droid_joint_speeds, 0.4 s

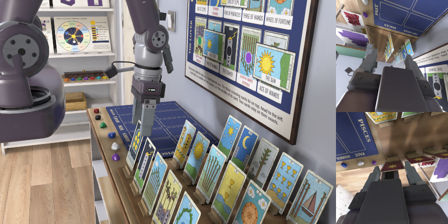R joints -15 17 25 118 4 26 11, 331 -110 149, -11 1 -99, -1 -100 0, 70. L joints 5 20 18 107 52 50 50, 433 85 246, 4 -60 -80, 100 7 -1, 79. Torso joints 747. Base. Camera 109 -901 481, 33 88 -34, 94 -34 2

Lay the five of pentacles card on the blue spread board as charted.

[-0.05, -0.48, -0.12, 0.31, 0.67, 0.24, 0.31, 0.27, -0.06, 0.07, 0.04, -0.03, 0.08, -0.07, -0.04, 0.17, -0.001, 0.000, 0.000, 0.000]
